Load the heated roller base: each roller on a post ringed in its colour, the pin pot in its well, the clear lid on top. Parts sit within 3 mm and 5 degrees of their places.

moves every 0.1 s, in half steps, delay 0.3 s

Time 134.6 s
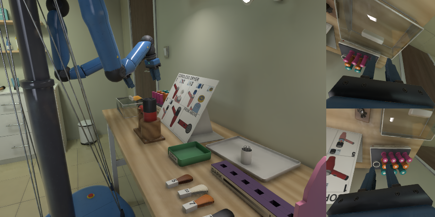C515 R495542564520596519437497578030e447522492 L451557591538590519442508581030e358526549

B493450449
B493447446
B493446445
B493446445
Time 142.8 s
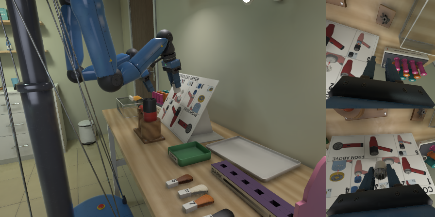C515 R519542498522596519454493588035e453525442 L485557548541591511461507592030e386526526

B501544542
B502537535
R503498494501500501500 B502529528
B501521520
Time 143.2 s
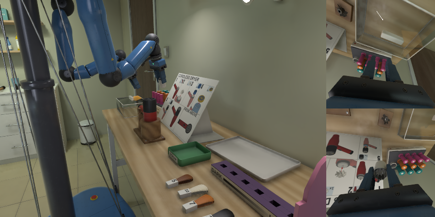C515 R499542544519596522439494579035e445525472 L457557586539591517445507584030e366526545

B501512511
R503500494
hold
hold
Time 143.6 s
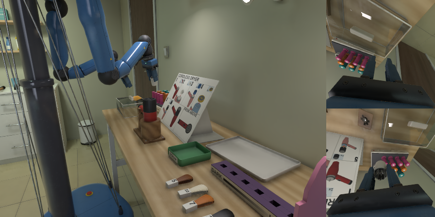C515 R489542561517596523433494574035e439525489 L444557600538590520440508579030e353526554

hold
hold
hold
R510504507500512503500
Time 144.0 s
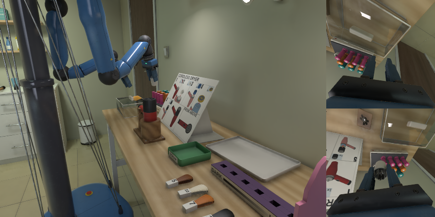C515 R488542561516596524433493574035e439525490 L443556600537591521439507579030e352526555

R523510511500524506500
R528514511500530506500
R528514511499534507500
R528512514499536507500
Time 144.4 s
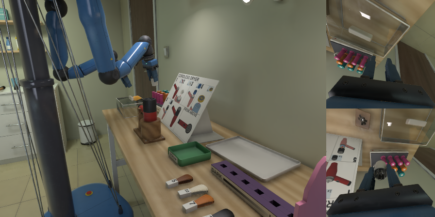C515 R489543562516596523436493576035e439525491 L443557601537591521439507579030e352526555

R526512514497536506500
R523512514499534504500
R526512514500534506500
R527512512499536507500
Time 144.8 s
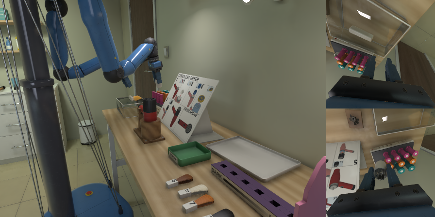C515 R496546565516597517461490592035e443523496 L443557601537591521439507579030e352526555

R527512512499536507500
R524512512500534506500
R524512512500534506500
R526512514499534507500
